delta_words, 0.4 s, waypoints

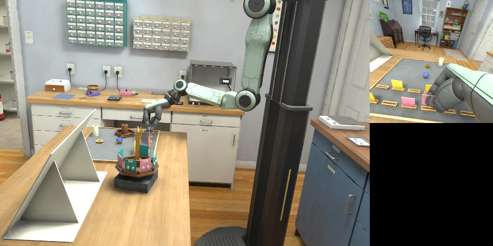R -140 518 1465, -10 88 -46, -98 1 22, 0, tips 20 45 149, 23 62 150, 8 52 88, -14 48 78. Base. Camera 601, 2 31 95, 100 -6 0

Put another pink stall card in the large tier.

R left 21 up 35 near 58 tipnear 1 cw 14 tipleft 2t501509497i502490497m500500493r500500495 B500500500
